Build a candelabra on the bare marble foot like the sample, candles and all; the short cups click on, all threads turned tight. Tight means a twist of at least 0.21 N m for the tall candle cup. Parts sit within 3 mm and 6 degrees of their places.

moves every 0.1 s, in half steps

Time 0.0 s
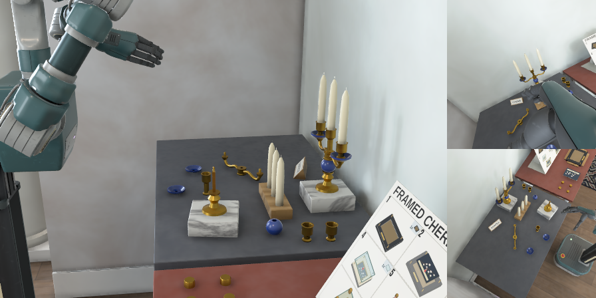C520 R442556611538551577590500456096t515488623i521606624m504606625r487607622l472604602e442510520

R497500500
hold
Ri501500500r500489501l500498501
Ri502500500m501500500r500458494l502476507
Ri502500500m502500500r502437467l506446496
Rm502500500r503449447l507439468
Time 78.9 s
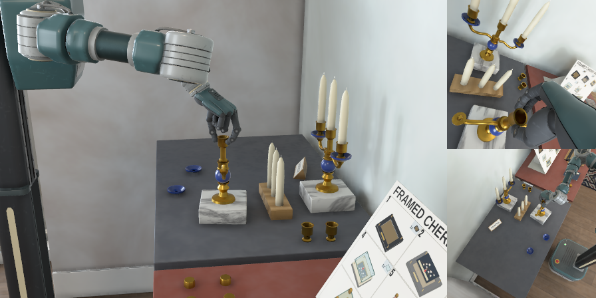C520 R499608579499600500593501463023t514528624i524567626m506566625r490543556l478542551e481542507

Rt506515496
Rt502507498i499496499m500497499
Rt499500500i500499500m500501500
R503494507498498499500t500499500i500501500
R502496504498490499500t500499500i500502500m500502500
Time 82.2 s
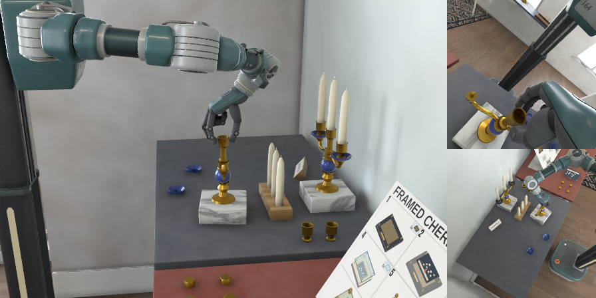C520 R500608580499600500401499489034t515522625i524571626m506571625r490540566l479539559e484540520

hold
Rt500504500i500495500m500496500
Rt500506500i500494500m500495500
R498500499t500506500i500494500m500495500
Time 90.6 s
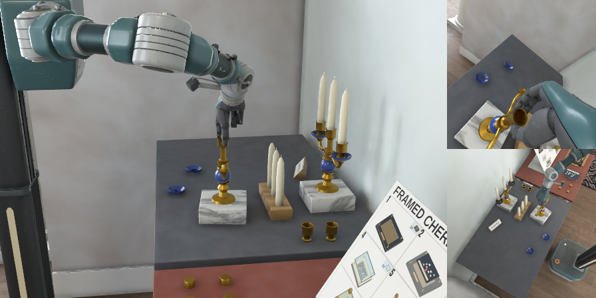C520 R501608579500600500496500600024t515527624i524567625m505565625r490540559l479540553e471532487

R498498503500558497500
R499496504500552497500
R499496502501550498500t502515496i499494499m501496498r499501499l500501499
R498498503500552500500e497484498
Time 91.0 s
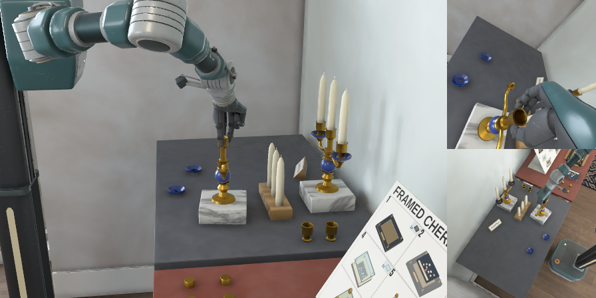C520 R500608579500600500532500595024t515527624i524567625m506565625r490541557l478541551e470522487

R498498503498552499500
R498498503500554497500t502515496r500502499
R499496504500556497500
R499498504500570497500
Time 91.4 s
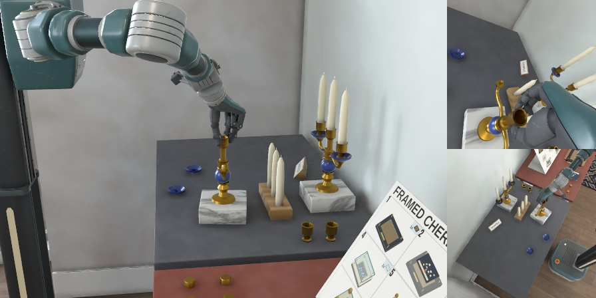C520 R500608578500600500561500579024t514527624i524566625m506565625r490543556l478542551e469527485

R499498504500588497500
R499496504500602497500e530542541
R499496504500610497500
R499496504500614497500e546532588
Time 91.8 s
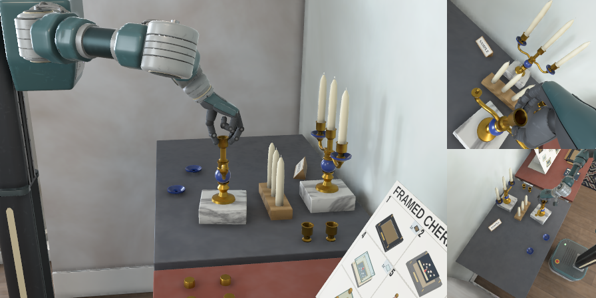C520 R500608578499600501599501514024t512527624i524566625m506565625r490543556l478542551e474536493

R499496504500616497500
R498496506497592498500t506515496
R499496504497548498500
hold
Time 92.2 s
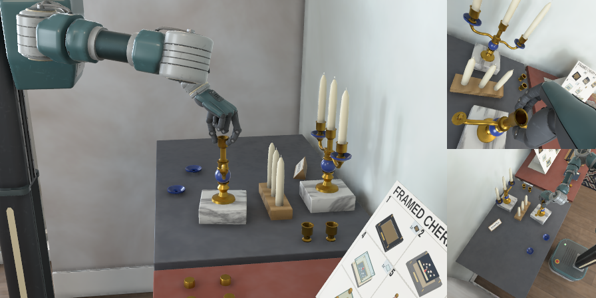C520 R499609579500600500593500464024t512527624i524566625m506565625r490543556l478542551e481542507

Rt508515496m500494498
R499496504
Rt504508498i499497499m500497499
Rt499500500i500499500m500501500
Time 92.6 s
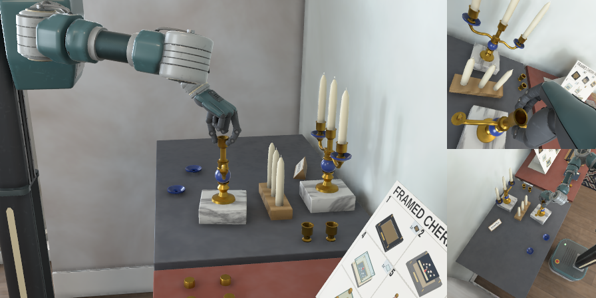C520 R499609578500600500593500464024t513526624i524566625m506566625r490543556l478542551e481542507

Rt499499500i500501500m500501500
Rt500499500i500502500m500502500
R499498502499476502500t501499500i500503500m500502500e493486478
R500500500499434502500t501498500i500503500m500502500
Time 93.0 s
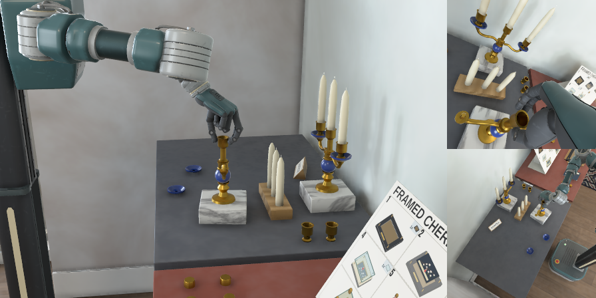C520 R500608580500600500597500475030t512523624i524569625m506568625r490543556l478542551e481541506

R500500497499402502500t500497500i500503500m500503500e464462412
R498500496499390502500m500502500
R500498500500388503500
R498500503500392503500t501500500r500499501l500499501
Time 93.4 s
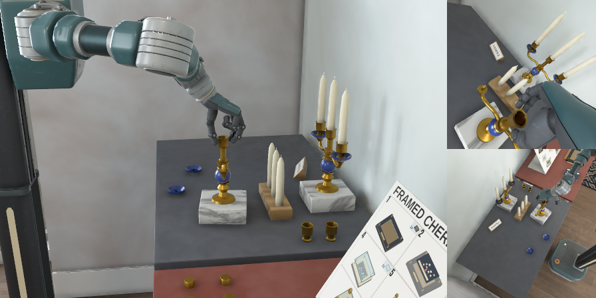C520 R500608579499600500587501549035t512521624i524571625m506571625r490543556l478542551e473534490

R499500504500402503500t502501500r500499502l501497503e476450468
R499500504502424501500r500498506l500499504e492438497
R500498503502444501500t502501500r500499504l500499504
R499498502500452500500m500501500l500501504
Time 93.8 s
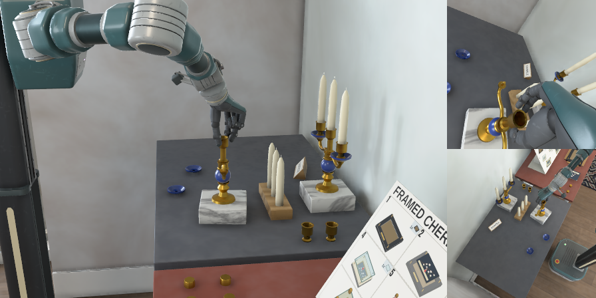C520 R500608579499600500552501586034t514521624i524571625m506571625r490541561l478540555e470523487

R499498502500454500500r500500502l501499504
R499498502500454500500e503492507
R498500503500454500500r500500502l500500502e500534493
R495502504500450503500r500500502l500500501e496566478
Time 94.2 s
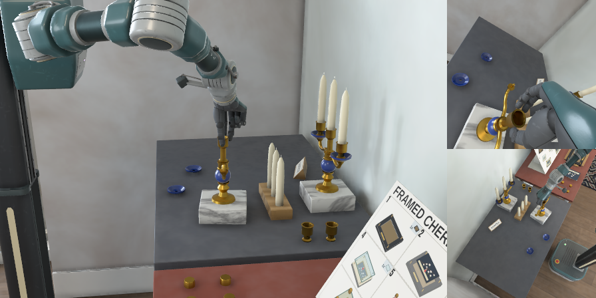C520 R501608579500600499522500598035t514522624i524571625m506572625r490541563l478539558e470521488

R495500504500450503500r500500502e497576483
R496500502502448501500e500576493
R495500504500428500500e506584509
R496500502500404500500
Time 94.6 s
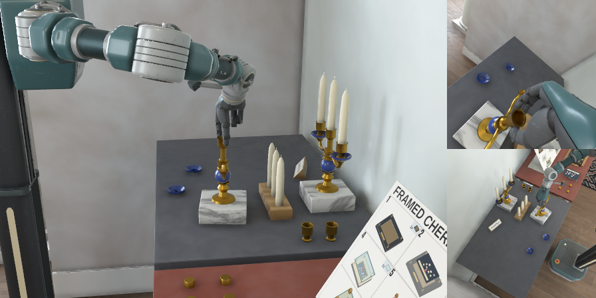C520 R501607579500600500477500597034t515522624i524571625m506572625r490541565l478539559e471537487

R495502504500390503500r500500501
R497500505500386503500
R495500504500386500500l500500501e543508591
R496500502500386500500
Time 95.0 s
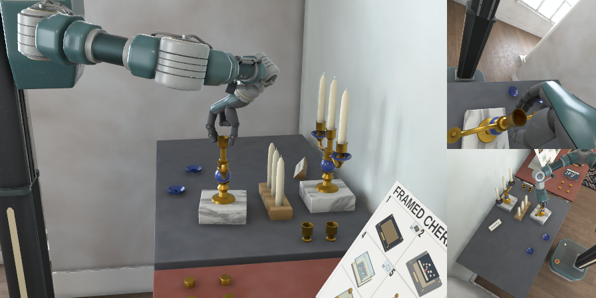C520 R500608580500600501414500552034t515522624i524571625m506572625r490541565l478539559e478544502

R497498500500386500500e537490601
R496500499497388500500e528482596
R497498500497422500500
R497498500498466499500
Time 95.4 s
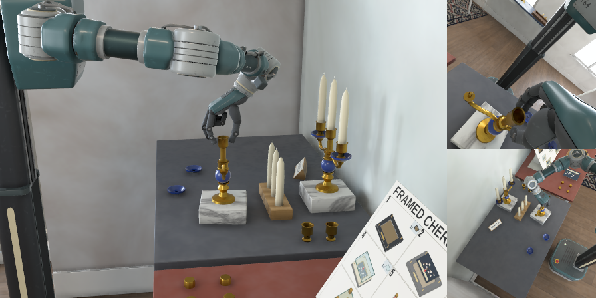C520 R499608581499600501400499490034t515522624i524571625m506572625r490541566l478539560e484542519

R500500497497492498500
hold
R499500502498500499500
hold
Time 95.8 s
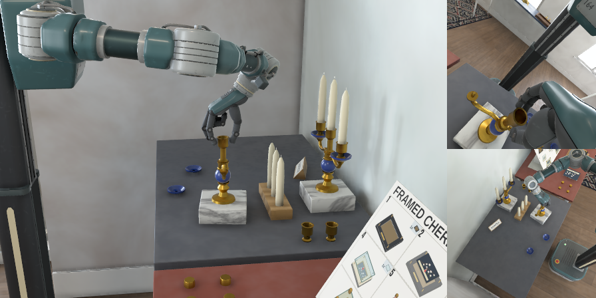C520 R500609580500600500401500489034t515522624i524571625m506572625r490541566l478539560e484542520

hold
R499498502t500505500i500496500m500496500
Ri500495500m500495500
Rt500505500i500495500m500495500
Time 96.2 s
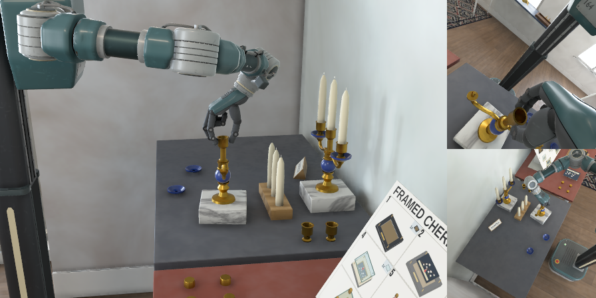C520 R500608580500600500401500489028t515525624i524569626m506569625r490541566l478539560e484541520

R499500502500502500500t500505500i499500500m500495500
Rt500499500m500495500
R499500502500510500500t501502499i500497499m500499499
R499500502500544497500t501507498i500493498m500497498r500500499l501500499
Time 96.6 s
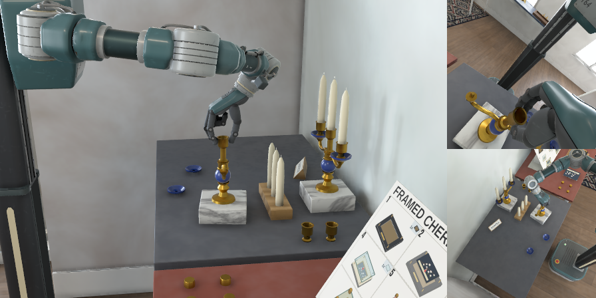C520 R500608580500600500400500495026t515526624i524569626m506566625r490541565l478539560e484542519

R499500502500582497500t501513497i499491498m500495498r500500497l501500497e485504438
R500500500500606497500t501510498i499493499m500496499
R499500502501612498500t502511498i499492499r500500497l501500497e470500411
R498500503501614498500t502512497i499491498m500495498r500500497l501501497
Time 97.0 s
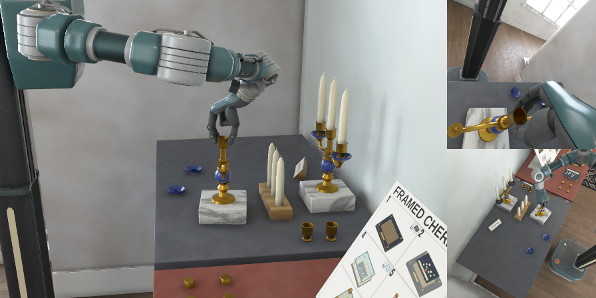C520 R501608580500600500423500564024t514527624i525567626m506565625r490541562l479539556e479542504

R498500503500614497500t503514496e458482410
R499500502500612497500t503515496i498492498r500500497l500500498
R498500503501608498500l500500498e465458439
R498500503501590498500r500501497l500500498
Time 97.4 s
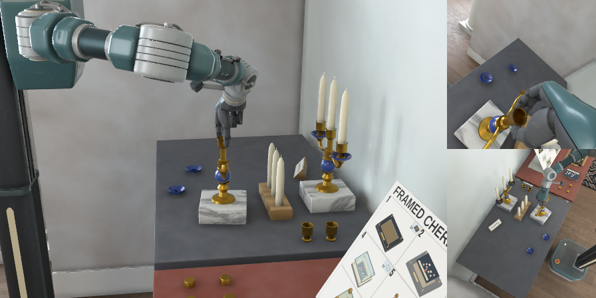C520 R501608579500600499489501599023t514527624i524567625m507564624r490540559l479540553e471537488

R498500503501570498500e487450481
R498500503500558497500
R499500504500556497500r499501498l500501499e497450500
R498500503498554499500
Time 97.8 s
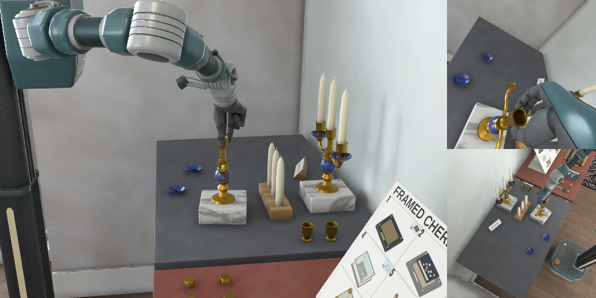C520 R501608579500600500531500595024t514526624i524566625m507563624r490542557l479540552e470526486

R497500505500554500500
R498500506498554499500t504515496r500501499l500501499e497516490
R499500504500554497500
R499500504500564497500
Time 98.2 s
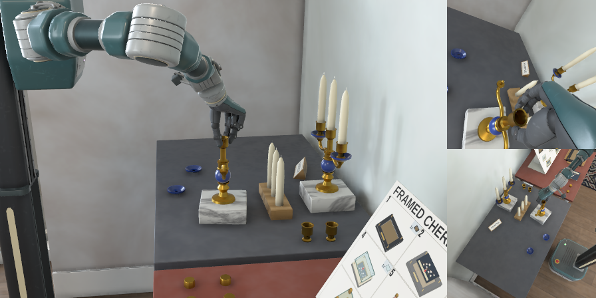C520 R500608579499600500564500577024t513526624i524566625m507564624r490543556l478542551e469528485

R498500503500584497500t506516496i499494498m499497499e512548514
R499500504498600496500
R498500506498610496500e542536566
R498500506500614497500
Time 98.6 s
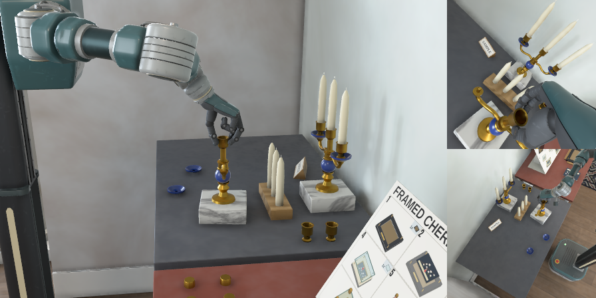C520 R500609578499600501598501517024t513526624i524566625m505564625r490543556l478542551e474537492

R498500506498614496500e546534595
R497500505497598498500
R497500505497556498500
R498500503498520499500
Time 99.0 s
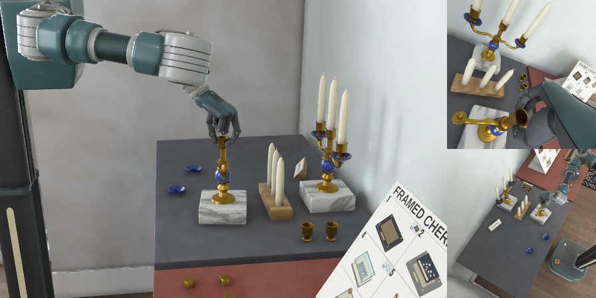C520 R499609579500600501593500464023t513527624i524566625m505565625r490543556l478542551e480543506

hold
R499500504
Rt503509498i499495499m500497499
Rt500501500i500499500m500499500
Rt500499500i500501500m500501500
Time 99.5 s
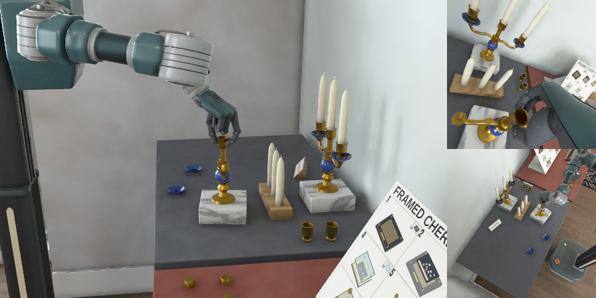C520 R499609579500600501593500463024t513527624i524567625m505565625r490543556l478542551e480543507

Rt500498500i500501500m500502500
R500500503497484500500t500498500i500502500m500502500
R500498503499446502500t500498500i500503500m500502500
R500498500499414502500t500498500i500502500m500502500e471466423
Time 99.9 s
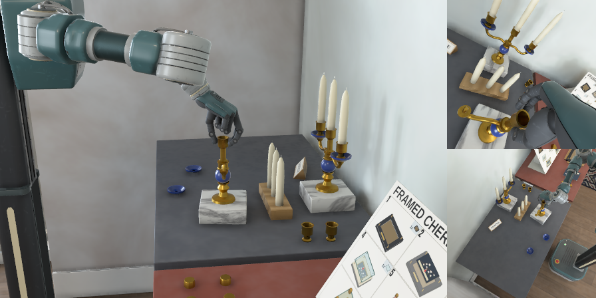C520 R500609579500600500599500487030t513523624i524570625m505568625r490543556l478542551e479542503

R500498497499400502500
R500498500499396502500
R500498503502394501500t501500500m500501500r500499502l500499501e459464430
R499498504502400501500
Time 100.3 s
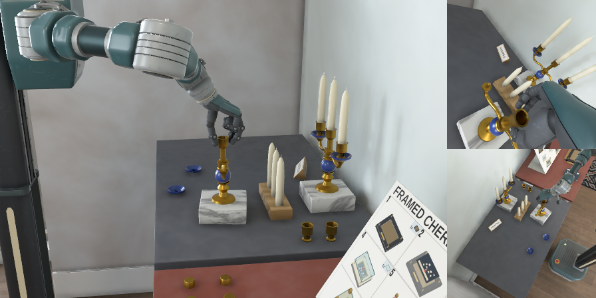C520 R500609579499600500583501556032t514523624i524570625m505570625r490542557l478541551e472535488

R499496504502412501500r500500503l500500502e482448477
R499498504500424500500i500501500r500500502l500500503e496436502
R500498503500434500500m501501500
R502498501502444501500r500500502
